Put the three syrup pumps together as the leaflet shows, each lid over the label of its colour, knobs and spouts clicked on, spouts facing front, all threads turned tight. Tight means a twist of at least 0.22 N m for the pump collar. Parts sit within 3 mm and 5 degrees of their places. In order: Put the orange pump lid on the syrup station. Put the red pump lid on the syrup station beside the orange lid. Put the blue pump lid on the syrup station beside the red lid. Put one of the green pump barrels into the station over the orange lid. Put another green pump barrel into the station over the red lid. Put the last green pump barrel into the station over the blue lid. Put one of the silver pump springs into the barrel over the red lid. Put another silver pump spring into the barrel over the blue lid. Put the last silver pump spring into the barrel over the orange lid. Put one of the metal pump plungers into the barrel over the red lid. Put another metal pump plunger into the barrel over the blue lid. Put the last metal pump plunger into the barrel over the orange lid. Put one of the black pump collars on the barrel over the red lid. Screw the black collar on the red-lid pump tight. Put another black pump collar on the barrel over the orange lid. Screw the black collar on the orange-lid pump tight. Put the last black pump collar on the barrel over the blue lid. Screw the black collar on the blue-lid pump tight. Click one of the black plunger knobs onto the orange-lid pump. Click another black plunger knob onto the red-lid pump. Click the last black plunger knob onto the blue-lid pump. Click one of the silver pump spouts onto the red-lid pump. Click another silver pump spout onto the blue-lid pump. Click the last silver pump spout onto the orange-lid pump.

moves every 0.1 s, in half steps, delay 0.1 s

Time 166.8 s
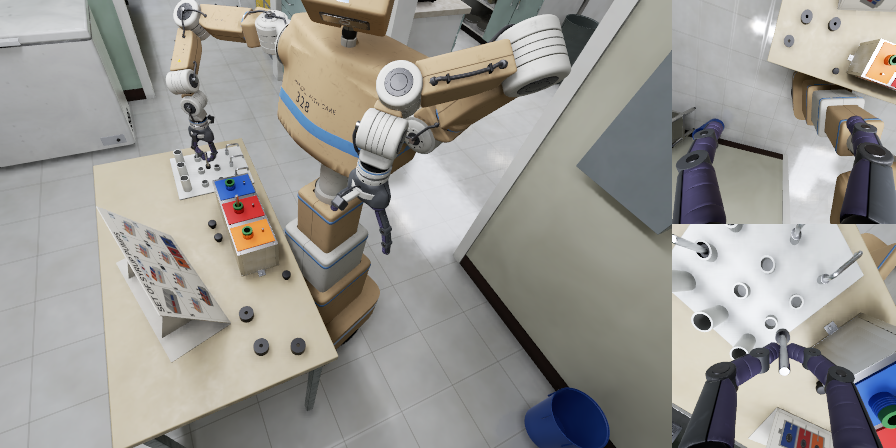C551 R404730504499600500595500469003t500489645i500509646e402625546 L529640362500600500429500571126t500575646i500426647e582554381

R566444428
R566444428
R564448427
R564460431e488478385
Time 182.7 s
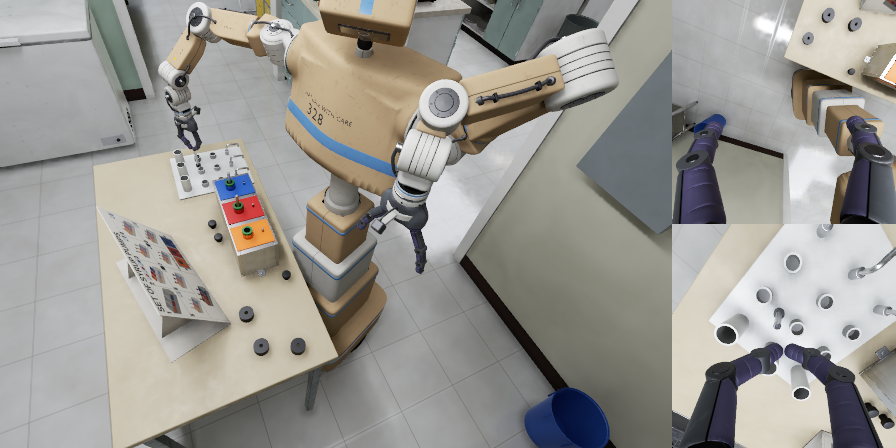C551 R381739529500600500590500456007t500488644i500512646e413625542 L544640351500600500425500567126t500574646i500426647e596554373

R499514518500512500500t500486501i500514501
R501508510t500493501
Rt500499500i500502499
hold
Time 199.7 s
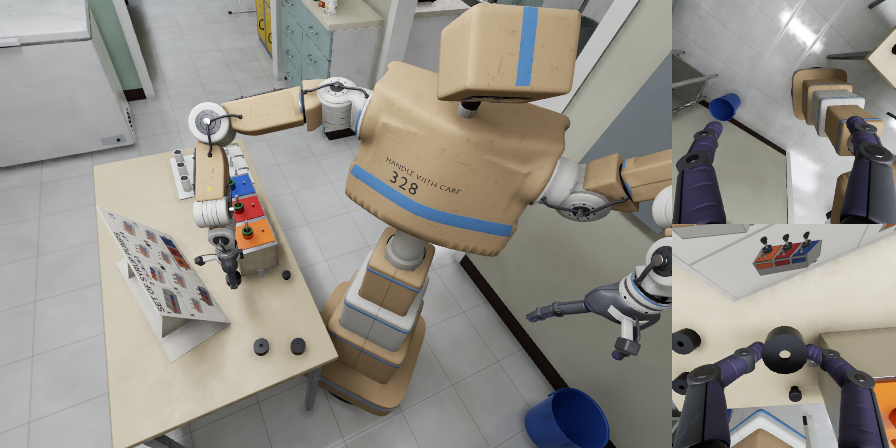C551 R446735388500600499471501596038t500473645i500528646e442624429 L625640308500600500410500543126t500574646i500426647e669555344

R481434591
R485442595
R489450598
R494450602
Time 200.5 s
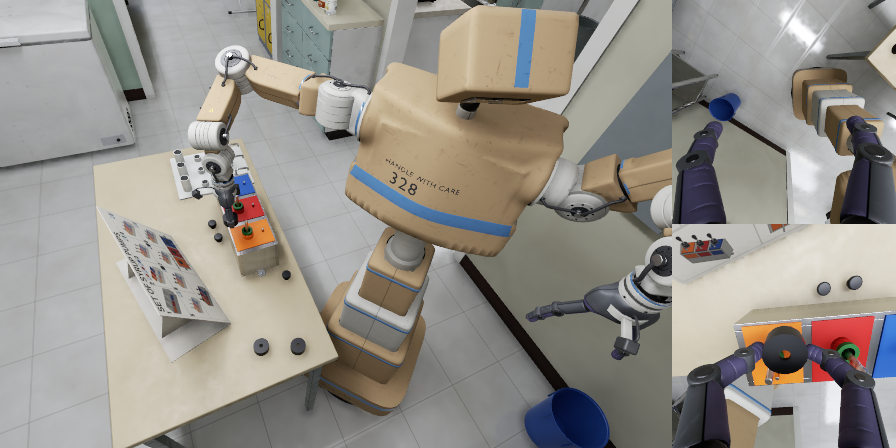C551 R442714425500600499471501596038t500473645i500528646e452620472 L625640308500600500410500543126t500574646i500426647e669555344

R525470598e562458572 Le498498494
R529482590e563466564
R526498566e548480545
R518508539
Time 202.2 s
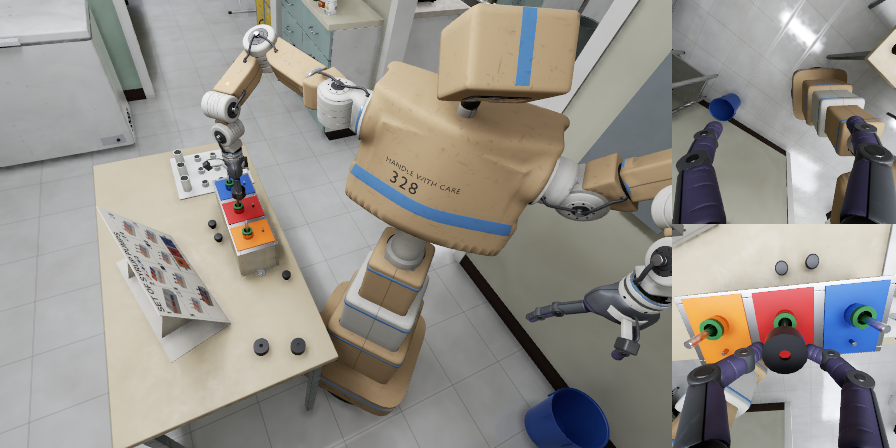C551 R442713448500600500471500596038t500473645i500528646e465614487 L624640308500600500410500543126t500574646i500426647e668555343

R496512498
R502514502
R502514500
R502510500
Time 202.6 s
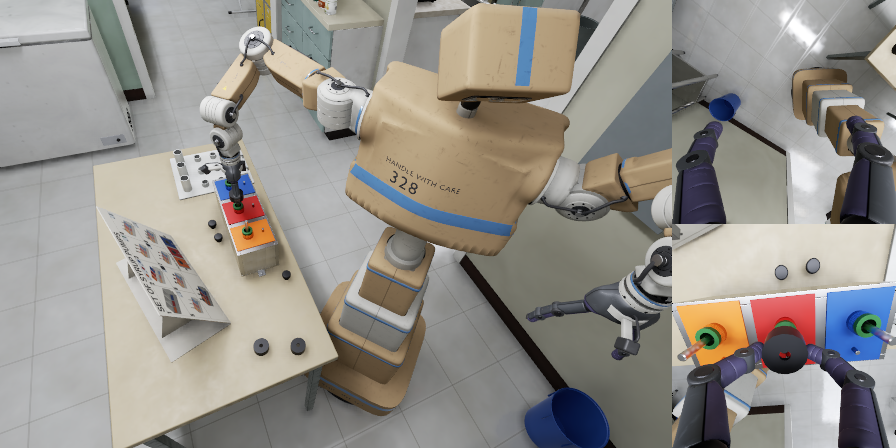C551 R442715448500600500471500596038t500473645i500528646e463614486 L625640308500600500410500543126t500574646i500426647e669555343

R502508500
R504506502
R504502502
hold
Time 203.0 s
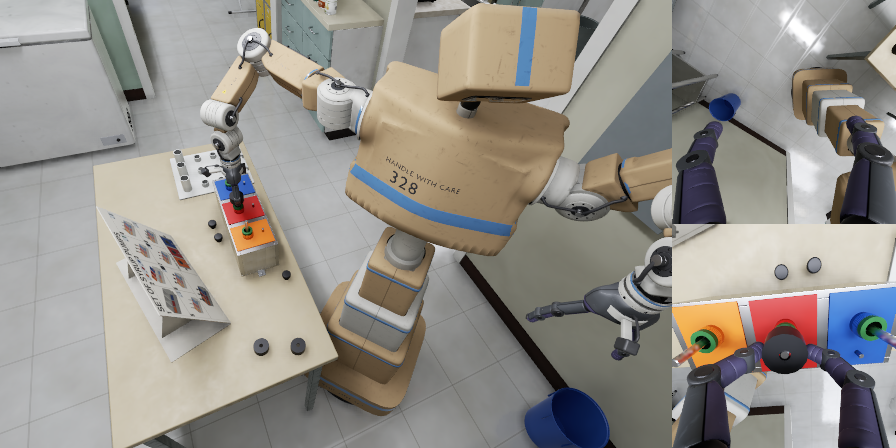C551 R442718448500600500471500596038t500473645i500528646e462615485 L625640308500600500410500543126t500574646i500426647e669555343

hold
R502508500
R502518500
R502522502
R502520504
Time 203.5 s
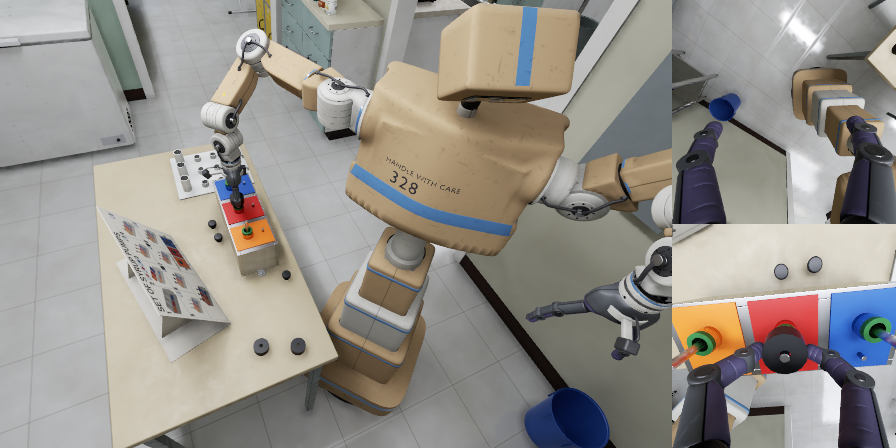C551 R442720448500600500471500596038t500473645i500528646e461615484 L625640308500600500410500543126t500574646i500426647e668555343

R502518504e496508494
R502514502e496508496
R502512500e496506496
R502510500
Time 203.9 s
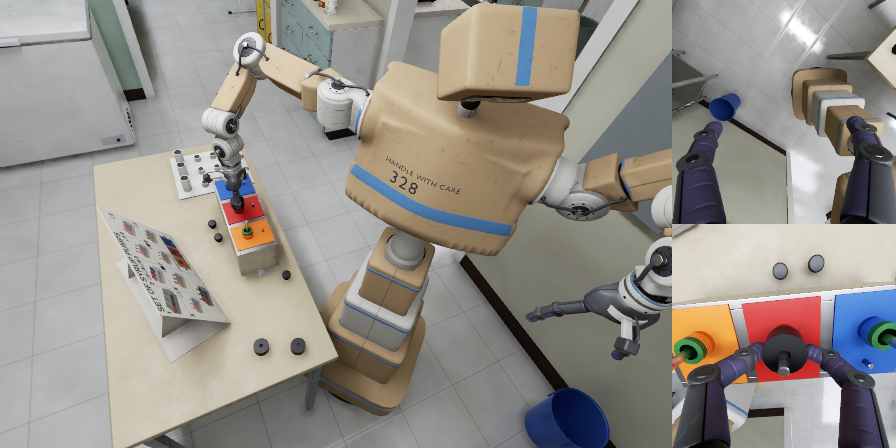C551 R441725448500600500471500596038t500473645i500528646e460617483 L625640308500600500410500543126t500574646i500426647e669555343

R502506500
R504504500
hold
R502498502
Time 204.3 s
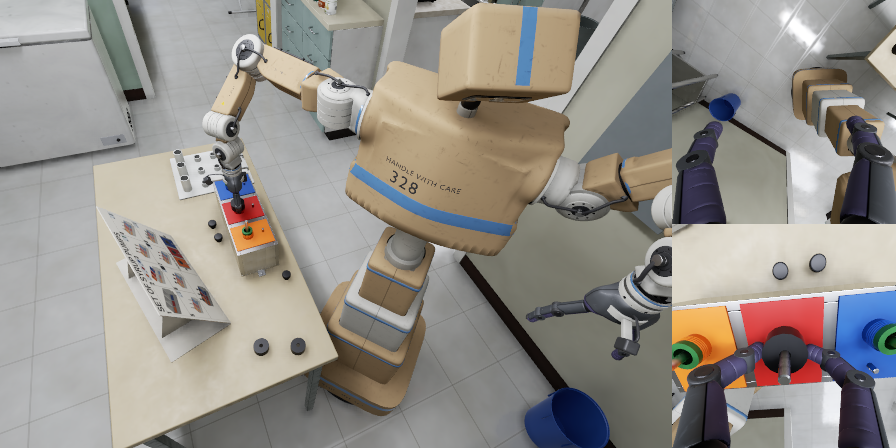C551 R441727448500600500471500596038t500473645i500528646e459617482 L625640308500600500410500543126t500574646i500426647e669554343

hold
hold
R502498500500546500500t500525491i500464484
R502498500500590500500i500463484e504508504
R502498502498610500500i500462483
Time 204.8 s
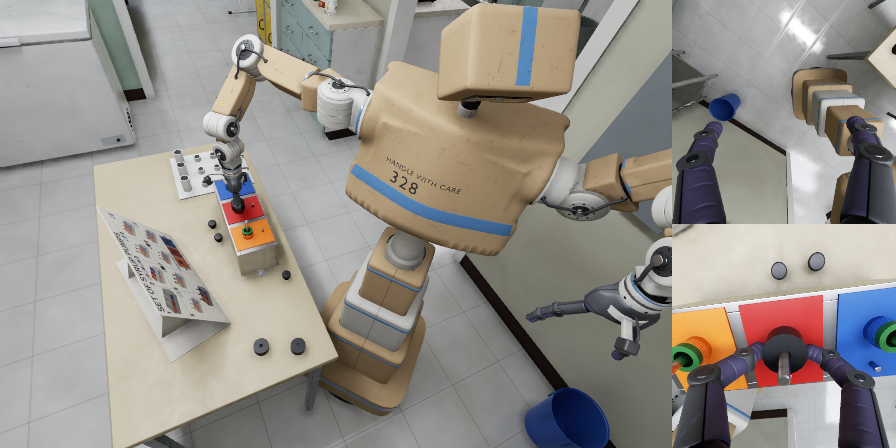C551 R441727448500600500482500598038t500473645i500528646e459617482 L625640308500600500410500543126t500574646i500426647e668554343

R502498502498614500500t500525490e508514506
R504498502500612500500
R504498500500612500500e508516506
R504498500500612500500
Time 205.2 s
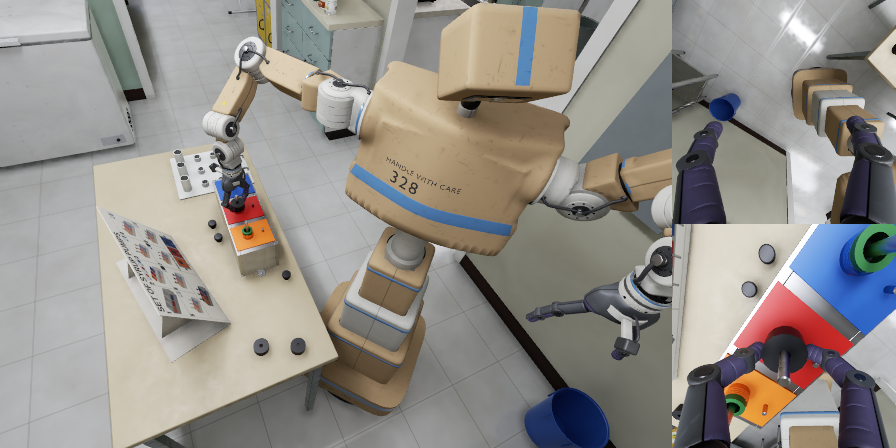C551 R441727448500600500558500582038t500473645i500528646e461620483 L625640308500600500410500543126t500574646i500426647e669554343

R502498500500612500500e508516506
R502498500500610500500
R502498500498612500500e510518507
R502498500498614500500
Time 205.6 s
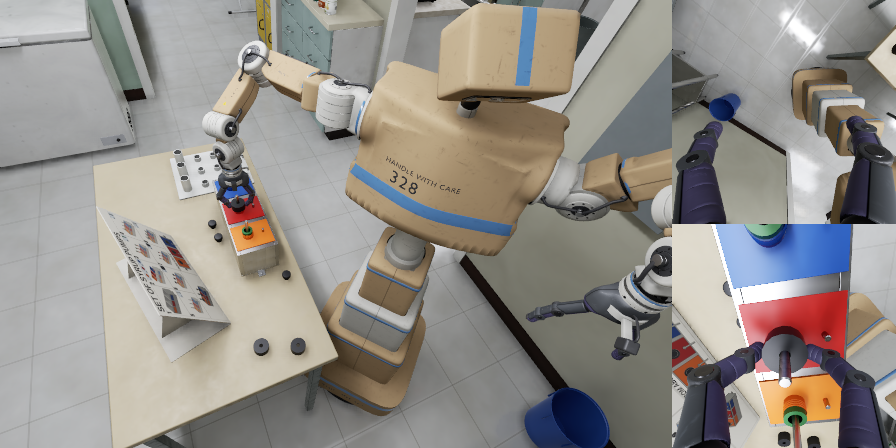C551 R441727448500600500599500515038t500473645i500528646e462623485 L625640308500600500410500543126t500574646i500426647e668554343

R502498500500614500500e510518507
R504498500500610500500
R504498500500610500500e510520505
R504498500500614500500
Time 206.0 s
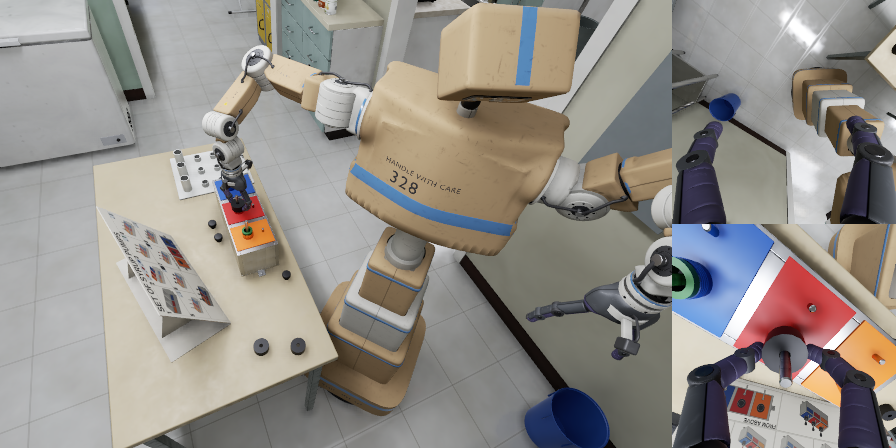C551 R441727448500600500573500431038t500473645i500528646e465627486 L624640308500600500410500543126t500574646i500426647e668554343

R502498500500614500500e510522505
R502498500498614500500
R502498500498612500500
R502498500500612500500
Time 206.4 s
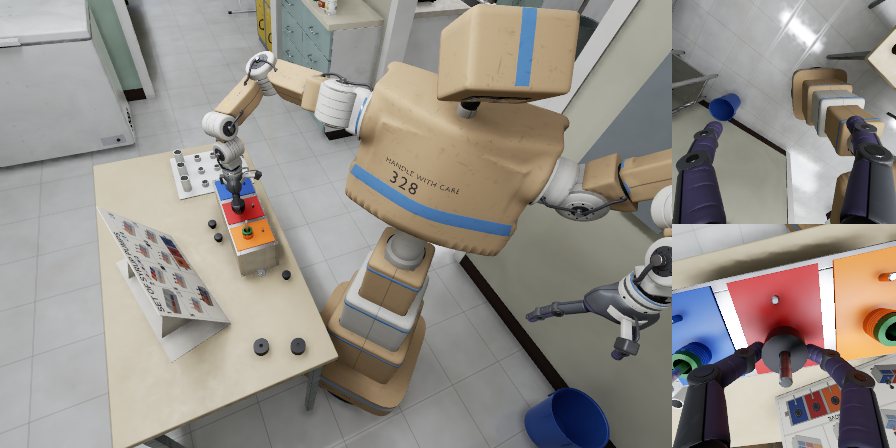C551 R441727448500600500499500400038t500473645i500528646e467631487 L625640308500600500410500543126t500574646i500426647e668555344

R502498500500612500500
R502498500498614500500
R502498500498614500500e498496498
R502498500500612500500
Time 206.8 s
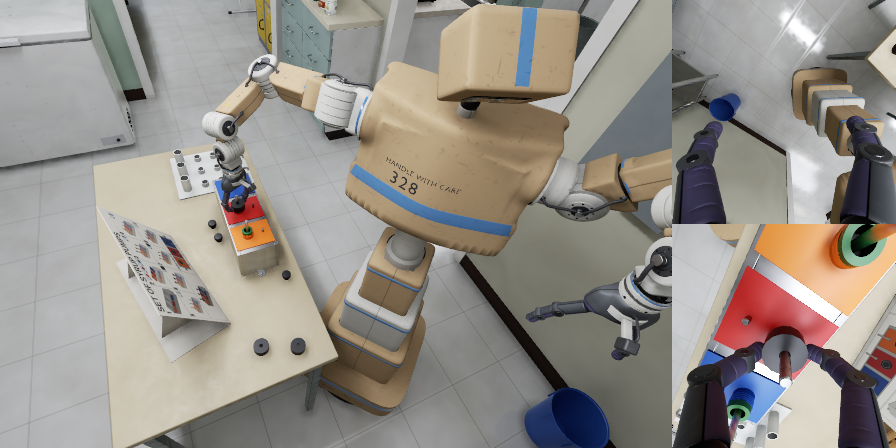C551 R442727448500600499427499431038t500473645i500528646e467632487 L625640308500600500410500543126t500574646i500426647e668555343

R502498500500614500500e496496498
R502498500500612500500
R500498500498604500500
R500498502498568500500
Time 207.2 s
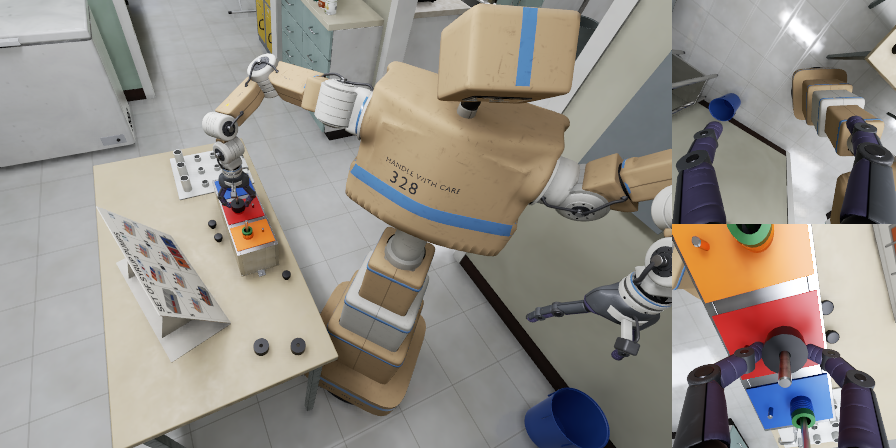C551 R442727448500600500400500495038t500473645i500528646e467632487 L625640308500600500410500543126t500574646i500426647e668555343

R502498502500526500500
hold
hold
R500496502500500500500t500520493i500471489
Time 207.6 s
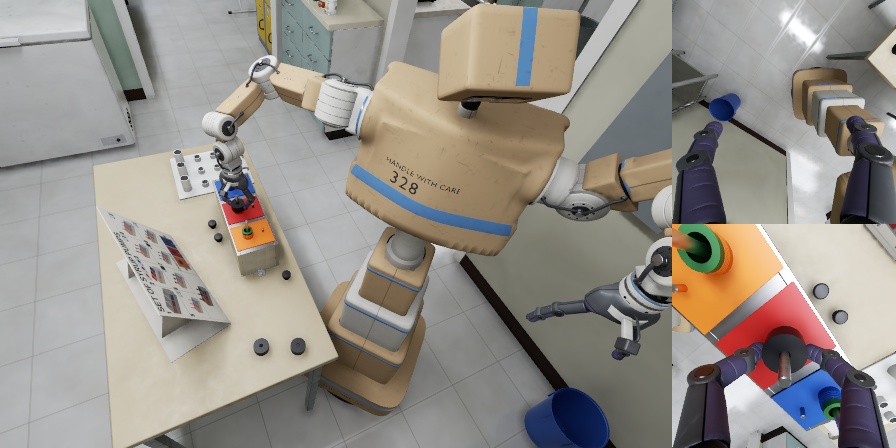C551 R442727448500600500403500525038t500473645i500528646e468633487 L625640308500600500410500543126t500574646i500426647e668555343

R500496502500494500500t500507499i500489498
R500496502500456500500t500499500i500501500
R502496500500416502500t500497500i500503500e494484500
R502498500500392502500t500496500i500505500
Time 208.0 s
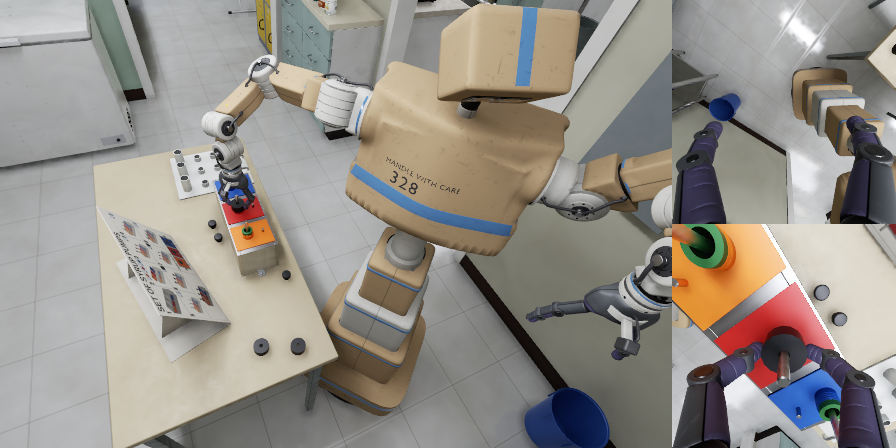C551 R441727448500600500401500514040t500472646i500528646e467632487 L625640308500600500410500543126t500574646i500426647e668555343

R502498502500390500500t500493500i500508500e492484498
R502498502500390500500t500493500i500506500
R502496500500390500500t500496500i500504500
R504496500500392500500i500501500e490482495
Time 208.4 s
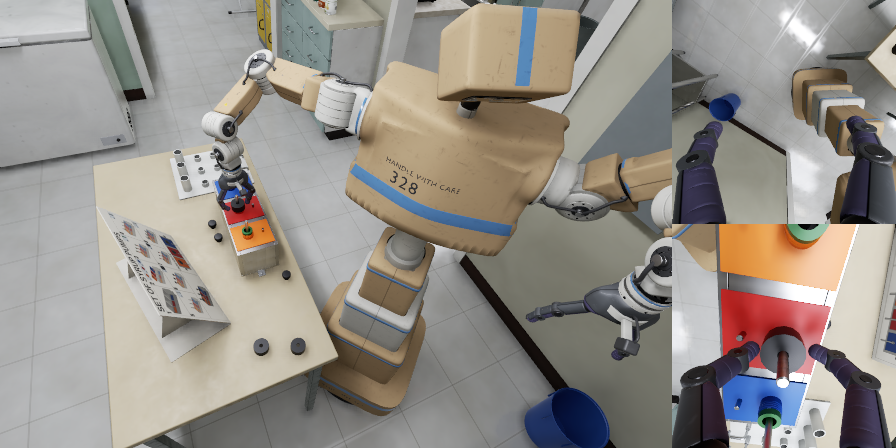C551 R441727448500600500421500439053t500465646i500535646e465628486 L624640308500600500410500543126t500574646i500426647e668555343

R504496500500388500500
R504496502500388500500
R504496502500390500500e492482496
R502498500500390500500
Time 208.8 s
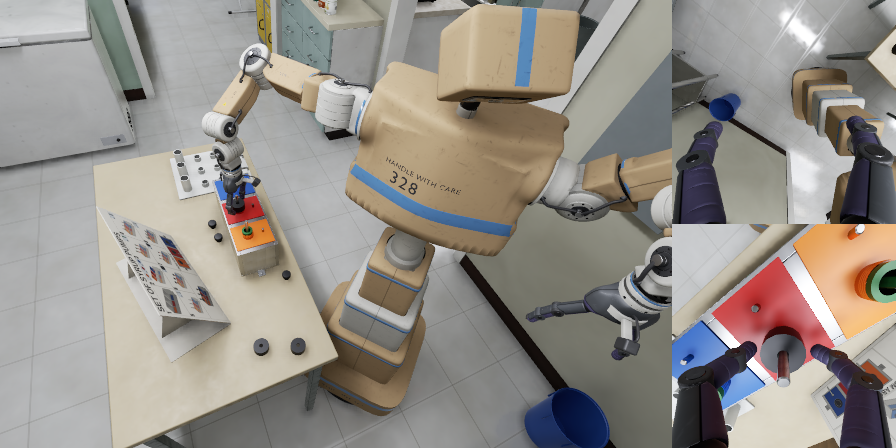C551 R441727448500600500487500401056t500463646i500536646e463624485 L625640308500600500410500543126t500574646i500426647e668555344

R502498500500392502500e496490498
R502498502500388502500
R504496502500390500500
R504496500500390500500e492486494
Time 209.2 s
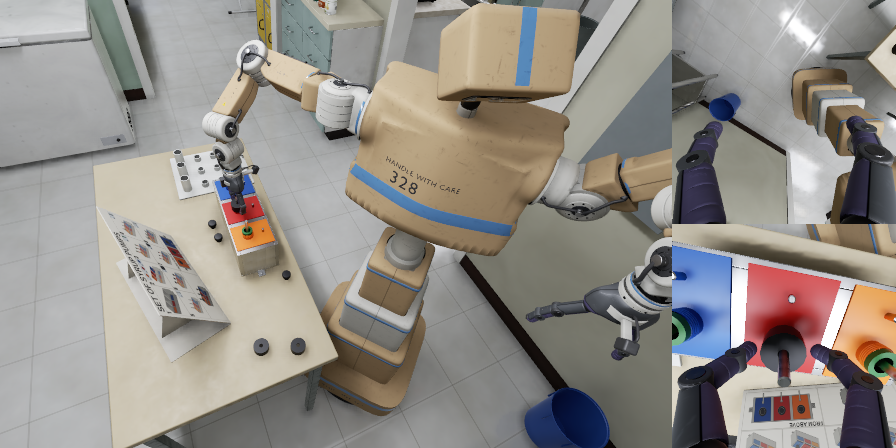C551 R441727448500600500562500422056t500463646i500536646e461621484 L624640308500600500410500543126t500574646i500426647e668555343

R502496500500388500500
R502498500500390500500
R502498502500390500500e494492494
R502496500500388502500
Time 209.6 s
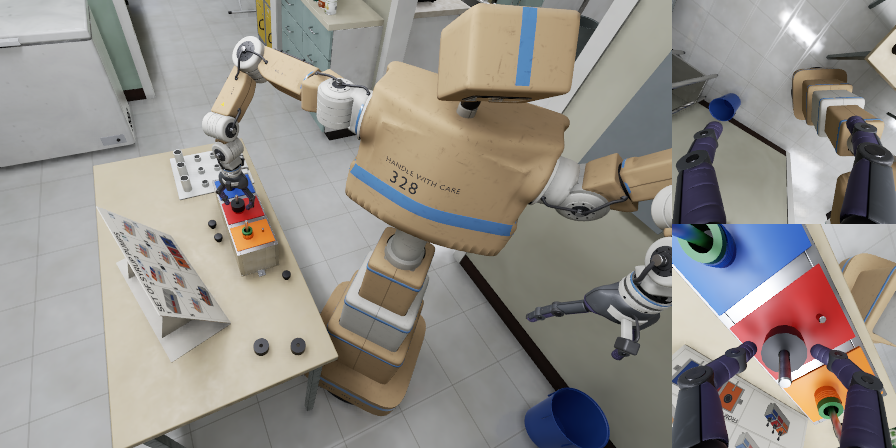C551 R441727448500600500599500489056t500463646i500536646e459618482 L625640308500600500410500543126t500574646i500426647e669555343

R502496502500390502500
R504496502500390500500e496490496
R504498500500390500500
R502498500500388500500
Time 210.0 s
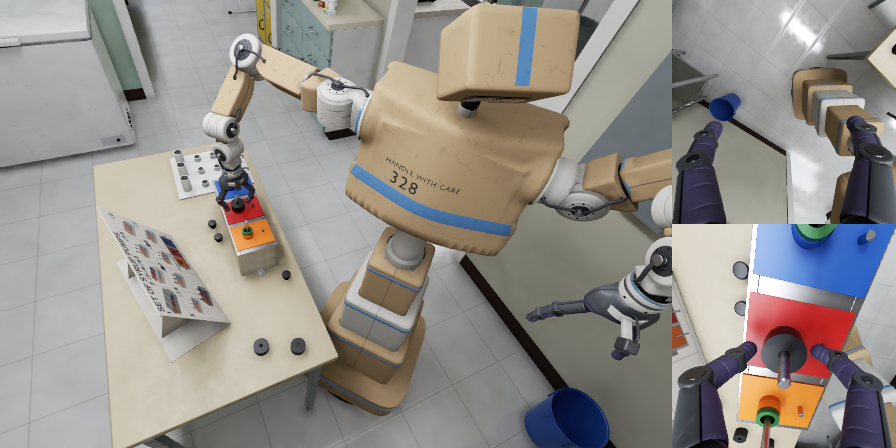C551 R441727448500600500570500571056t500463646i500536646e458616480 L625640308500600500410500543126t500574646i500426647e669555343

R502498500500388500500e494492496
R502496502498388500500
R502496502498392502500t500505500i500495500
R502496502500392502500e498496500
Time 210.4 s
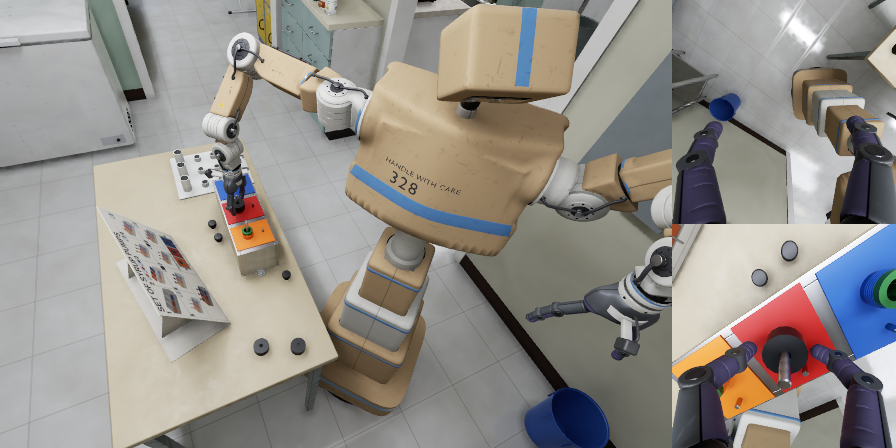C551 R441727448500600500507500600056t500463646i500536646e457615479 L624640308500600500410500543126t500574646i500426647e669555344

R504496500500398500500t500505500
R502496500500432500500t500505500i500496500
R502498502500480500500t500505500i500496500
R502498500500540500500t500505500i500496500
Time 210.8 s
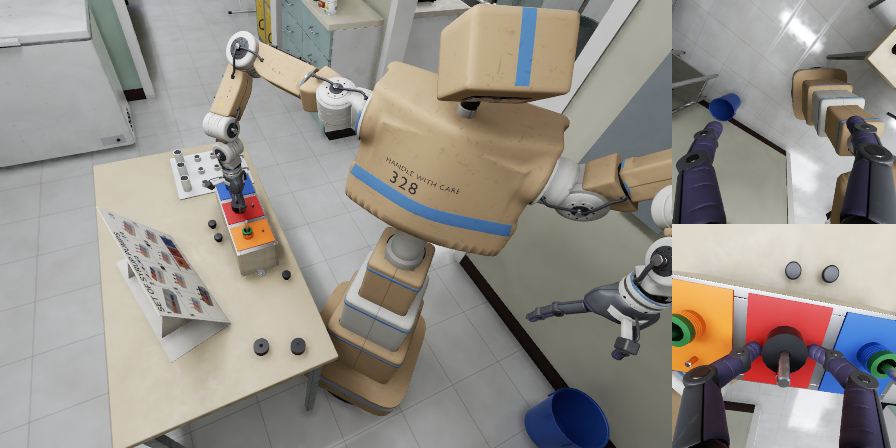C551 R441727448500600500443500582044t500470646i500531646e457614479 L625640308500600500410500543126t500574646i500426647e669555343

R502500500500588500500t500499500i500496500
R502500502500610500500t500505499i500492499e502508506
R502498502500614500500t500515495i500478493
R504498500500612500500t500526490i500466486e508508508
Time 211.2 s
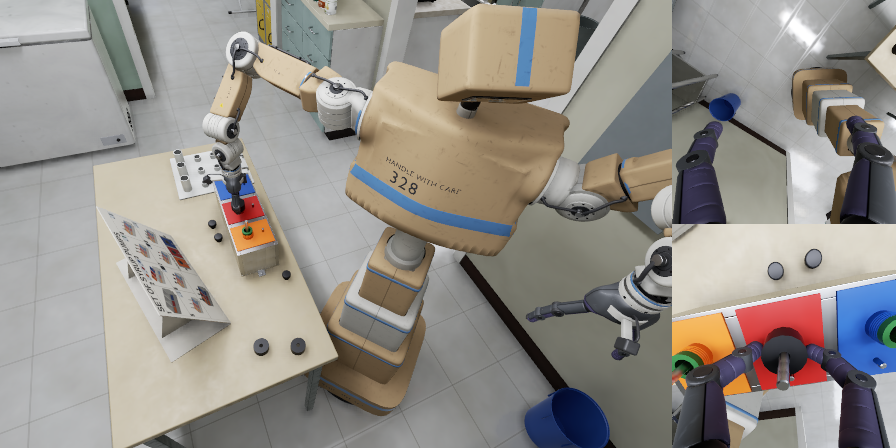C551 R441728448500600500490500600042t500470646i500529646e457615479 L625640308500600500410500543126t500574646i500426647e669555344

R504498500500612500500t500527490i500463484
R504496500500612500500t500527490i500463484
R502496500500614500500e506510504
R502496500500612500500
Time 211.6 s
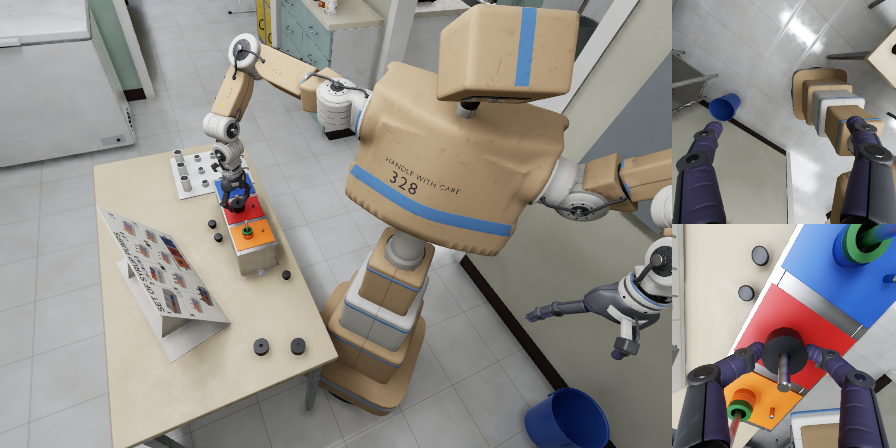C551 R441728448500600500573500569038t500473645i500528646e458617481 L624640308500600500410500543126t500574646i500426647e669555344

R502496500500614500500e508512508
R504496502500612500500
R502498500500616500500
R502498500500614500500e506516504
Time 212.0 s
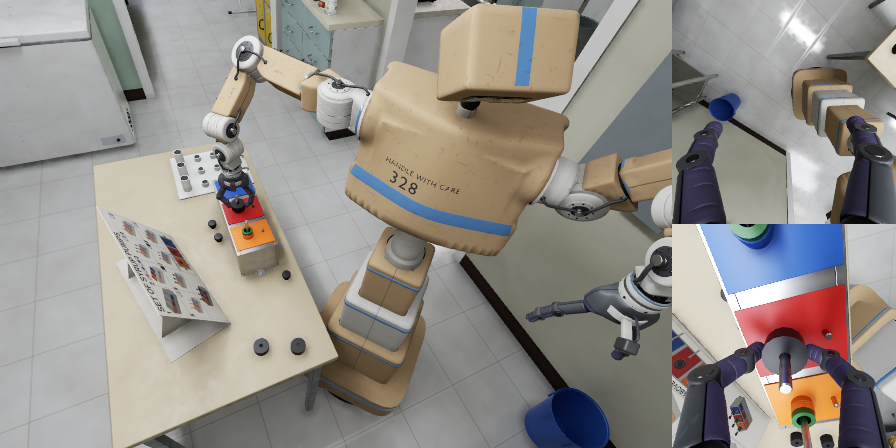C551 R441728448500600500600500505038t500473645i500528646e459618482 L625640308500600500410500543126t500574646i500426647e669555343

R502496500500614500500
R502496500500616500500
R502496500500614500500e508514506
R502496500500612500500
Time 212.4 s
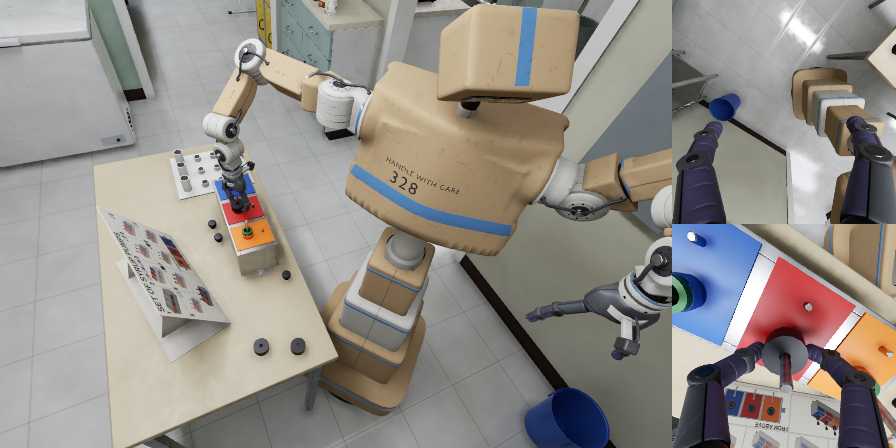C551 R441728448500600500571500430038t500473645i500528646e461621483 L625640308500600500410500543126t500574646i500426647e668555343

R502498500498614500500
R502498500498614500500e512518509
R500496500500612500500
R500496500500612500500e510518507
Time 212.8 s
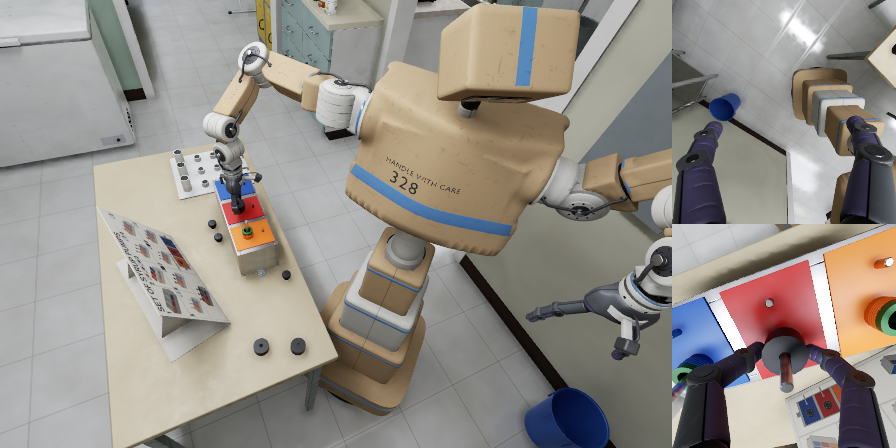C551 R442728448500600499497499400038t500473645i500528646e463624485 L625640308500600500410500543126t500574646i500426647e668555343

R500498502500614500500
R500498500500616500500e512522507
R500496500500616500500
R500496500500612500500
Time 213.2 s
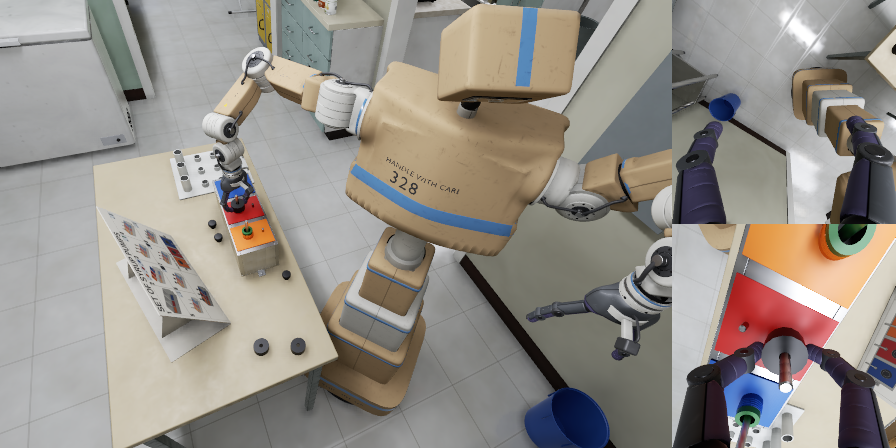C551 R441728448500600500419500441038t500473645i500528646e465629486 L625640308500600500410500543126t500574646i500426647e668555343

R500498502500614500500e514522507
R502498500500612502500
R502496500500606502500
R502496502500570500500e510518503
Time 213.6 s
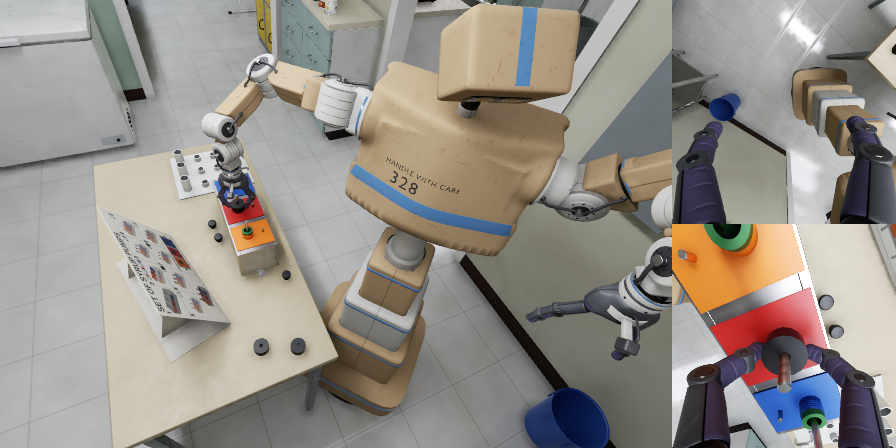C551 R441728448500600500402500518038t500473645i500528646e467633487 L625640308500600500410500543126t500574646i500426647e668555343

hold
R502496502500504500500
hold
Rt500520493i500471489
Rt500507499i500490498
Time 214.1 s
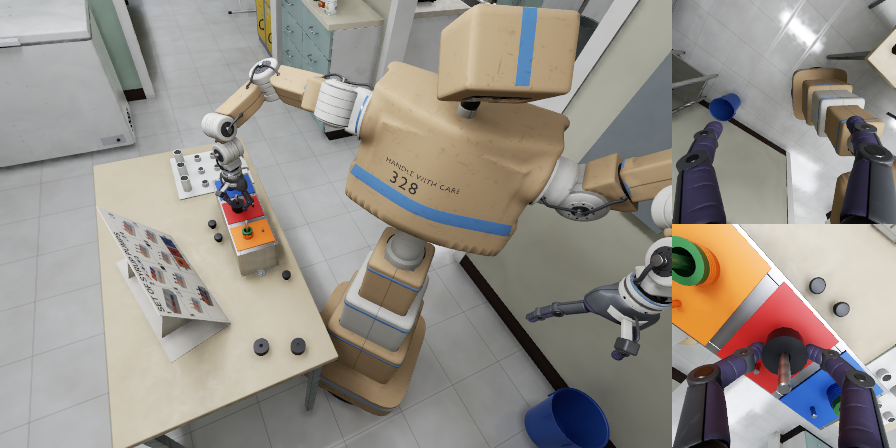C551 R441728448500600500408500538038t500473645i500528646e468635487 L625640308500600500410500543126t500574646i500426647e668555343

Rt500499500i500501500
Rt500497500i500503500
Rt500496500i500505500
Rt500493500i500507500
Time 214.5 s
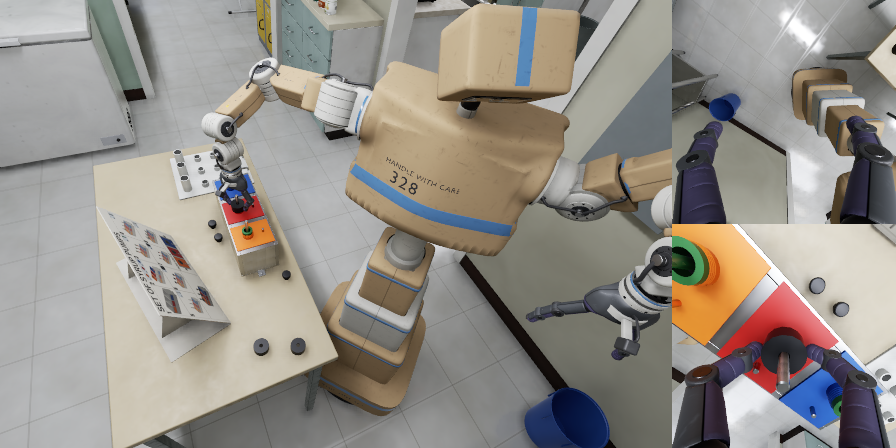C551 R441728448500600500408500538044t500470646i500530646e468635487 L625640308500600500410500543126t500574646i500426647e668555343

Ri500505500
Rt500496500
R502496500500492500500
R502496500500454500500
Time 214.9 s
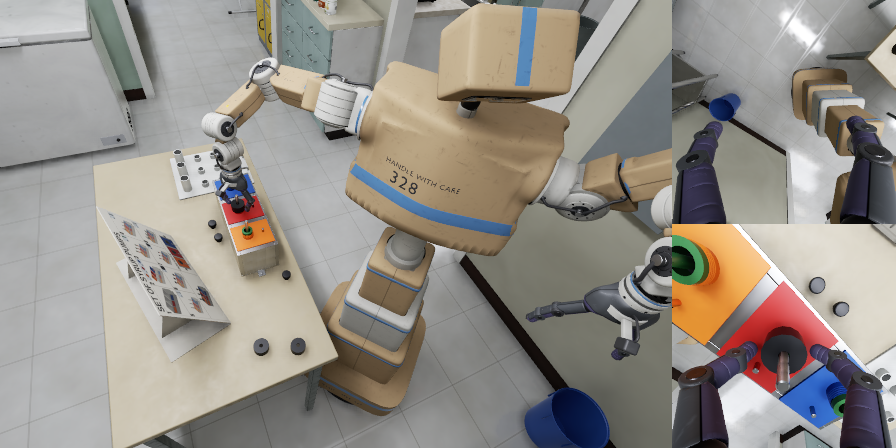C551 R441728448500600500407500536055t500464646i500535646e468634487 L624640308500600500410500543126t500574646i500426647e668555343

R504496500500414502500
R504496500500392502500e492478500
R502496502500388500500
R502496502500388500500e488478495
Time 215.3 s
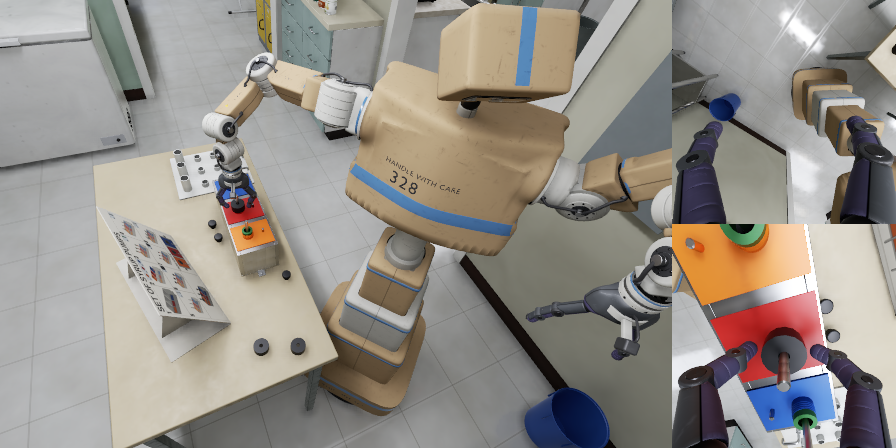C551 R441728448500600500405500468055t500464646i500535646e466630486 L625640308500600500410500543126t500574646i500426647e668554343

R502498500498388500500
R504498500500386500500e490482495
R504496502500388500500
R504496502500386500500e492484496
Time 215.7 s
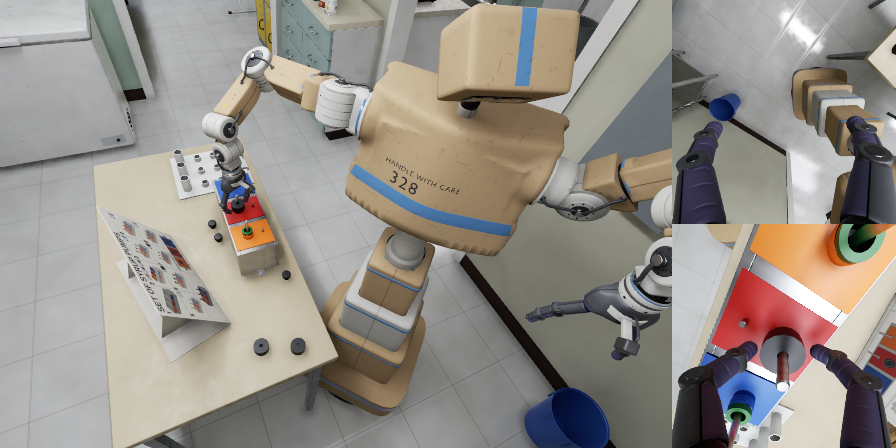C551 R441728448500600500458500409055t500464646i500535646e463626485 L624640308500600500410500543126t500574646i500426647e668555343

R502496500500388502500
R502498500500386502500e492484496
R502498500500386500500
R502496500500386500500e492488494
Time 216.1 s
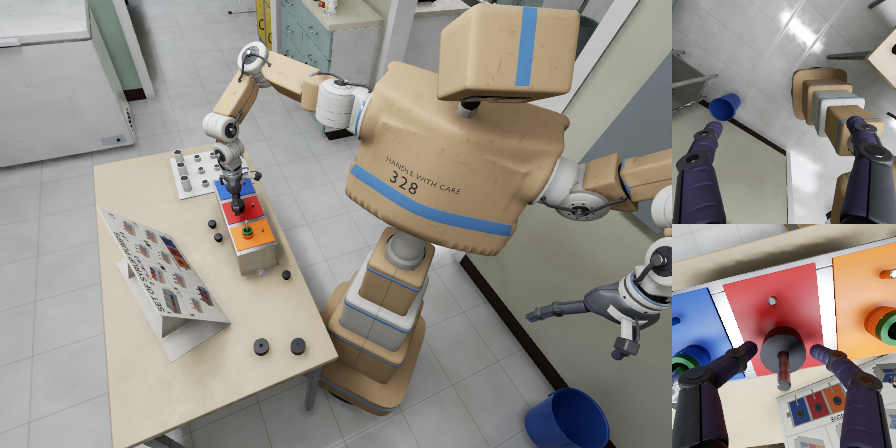C551 R441728448500600500538500407055t500464646i500535646e461622484 L625640308500600500410500543126t500574646i500426647e668555343

R502496502500388500500
R502496502500388502500
R504498502500388502500e494486496
R504496500500388500500
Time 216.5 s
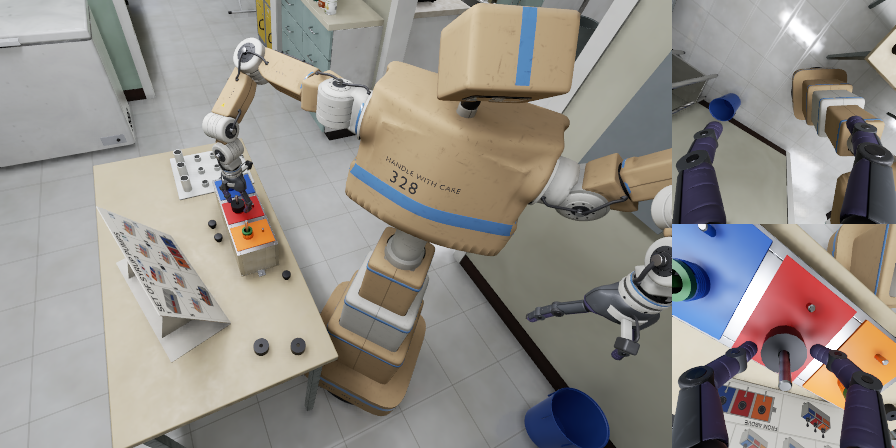C551 R441728448500600500589500454055t500464646i500535646e460620483 L625640308500600500410500543126t500574646i500426647e669554343

R502496500500388500500e494492494
R502498500500386500500
R502498502500386502500
R502496502500386502500e496490496
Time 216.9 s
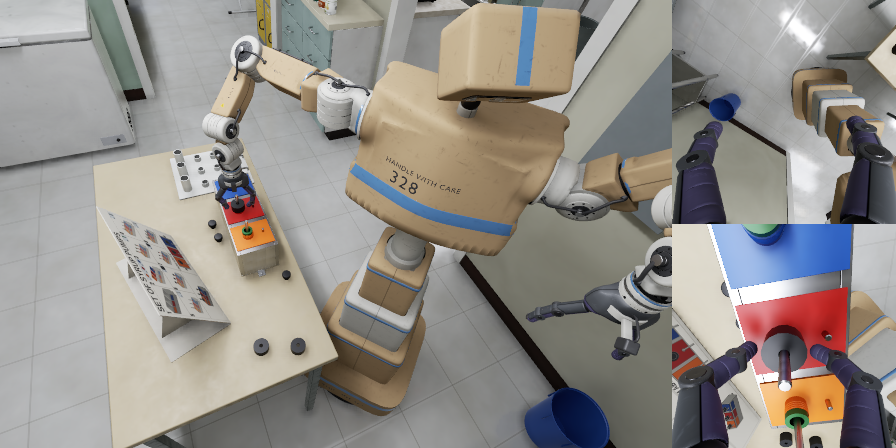C551 R441728448500600500590500543055t500464646i500535646e458617481 L624640308500600500410500543126t500574646i500426647e669554343

R502496500500386502500
R504498500500386500500e496494494
R504498500500386500500
R502496500500388500500
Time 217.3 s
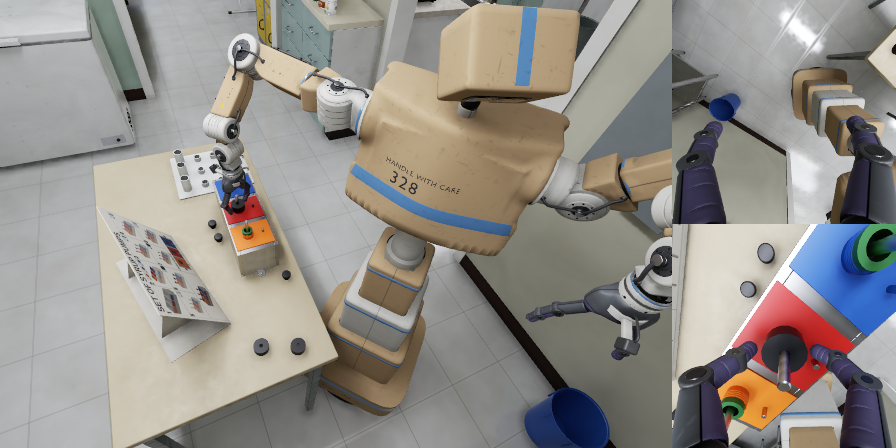C551 R441728448500600500530500595055t500464646i500535646e457616479 L625640308500600500410500543126t500574646i500426647e669555343

R502496502500388500500t500505500i500495500e496494498
R502496502500388500500
R502496502500396502500t500505500
R504498500500432502500t500505500i500495500
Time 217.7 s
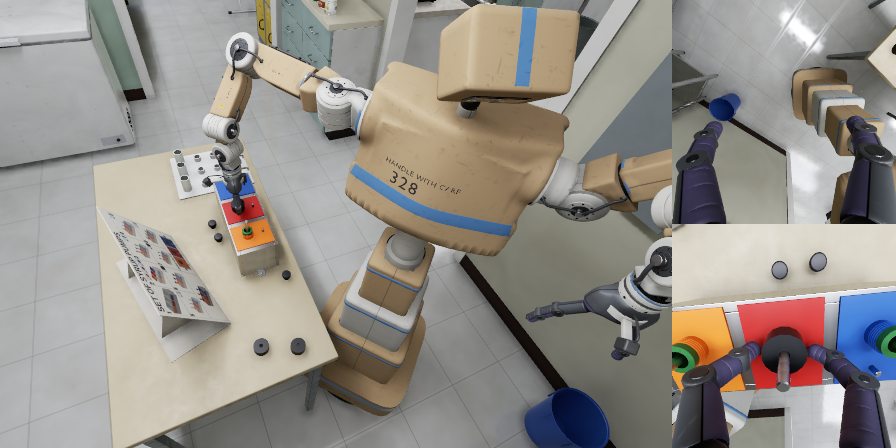C551 R441728448500600500453500588046t500468646i500531646e456614478 L625640308500600500410500543126t500574646i500426647e669555344

R504498500500482500500t500505500i500495500
R502498500498542500500t500505500e502506504
R502498500498588500500t500504499i500494499
R502498502500610500500t500514496i500479494
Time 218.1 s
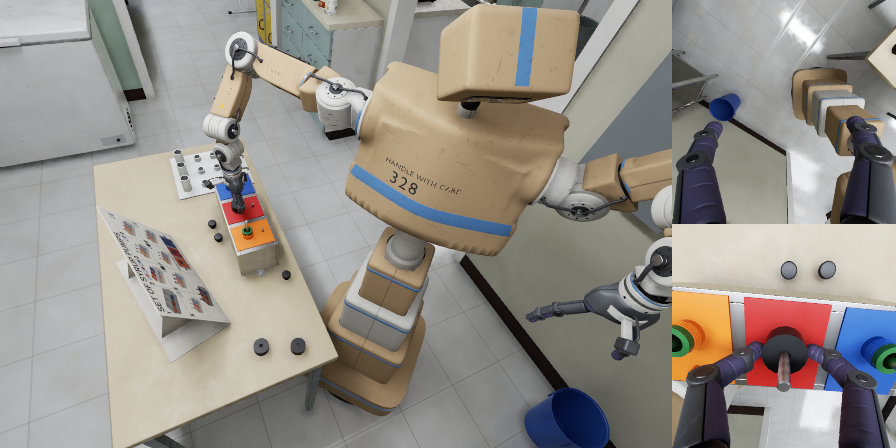C551 R441728448500600499462500592042t500471646i500530647e456614478 L625640308500600500410500543126t500574646i500426647e669555344

R502498502500614500500t500523491i500465486e502508504
R502498500500614500500t500526490i500462484
R504498500500614500500t500527490i500462484e506512508
R504498500500612500500t500526490
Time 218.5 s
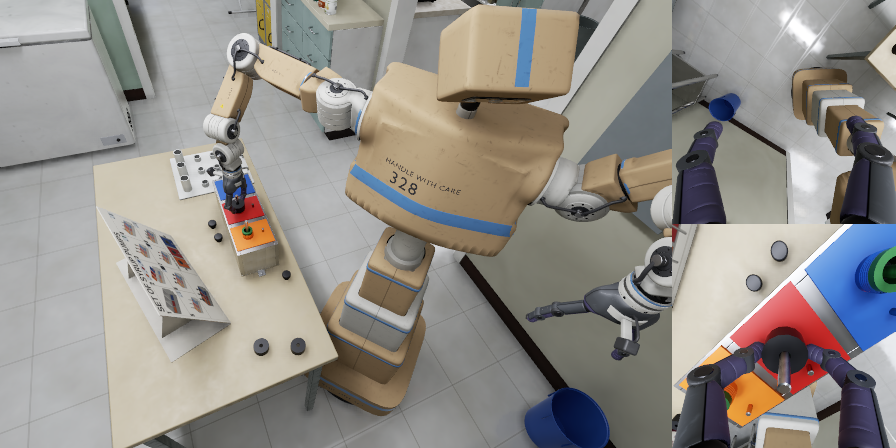C551 R441728448500600500550500587039t500473645i500528646e457616480 L624640308500600500410500543126t500574646i500426647e668555344

R502498502500614500500
R502498502500614500500e508510506
R502498500500612500500
R502498500500612500500
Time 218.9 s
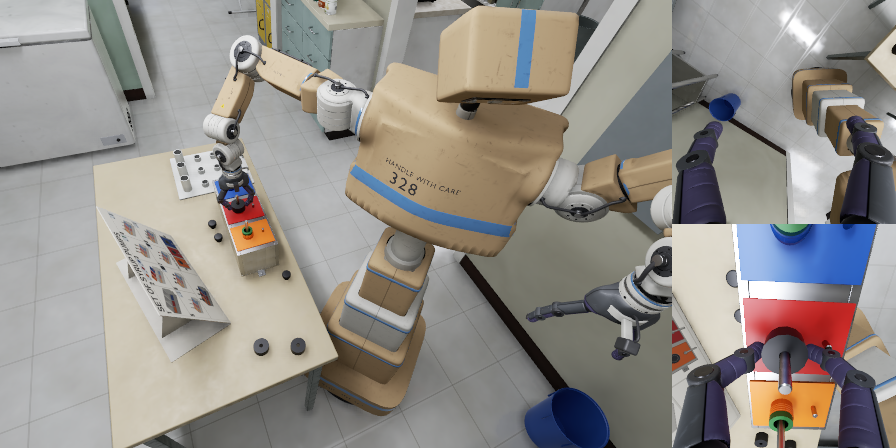C551 R441729448500600500597500523038t500473645i500528646e459618481 L625640308500600500410500543126t500574646i500426647e668555344

R502498500500614500500e508510508
R502498500498612500500
R502498500498612500500
R502498500500612500500e508516506
